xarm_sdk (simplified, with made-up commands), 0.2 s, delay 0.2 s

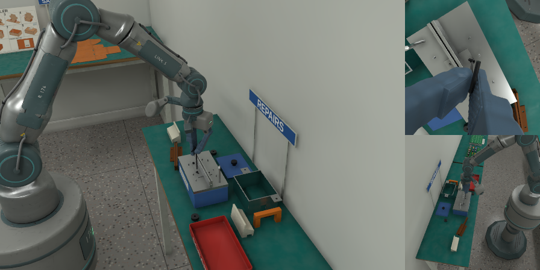R 526 156 176, 1 1 -100, -81 58 0, 3. Base. Camera 438 -901 898, 9 84 -53, 99 -13 -3
arm.set_servo_cartesian([526.0, 156.0, 176.0, -179.9, 0.8, -125.5])
arm.set_gripper_position(26)
base.move(0.0, 0.0, 0.0)

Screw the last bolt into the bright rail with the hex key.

arm.set_servo_cartesian([532.1, 144.0, 158.8, -180.1, 1.1, -125.0])
arm.set_gripper_position(2)
